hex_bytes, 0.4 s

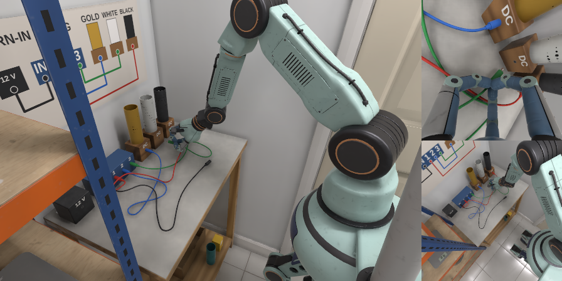R -141 584 819, -63 73 25, -2 -34 94, 1, tips 0 -9 133, 5 3 130, -8 6 133. Base. Camera 627, 0 57 82, 100 0 0

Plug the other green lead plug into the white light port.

81684686E7766E0959FFF8007DA8278248198337D0819836800800800
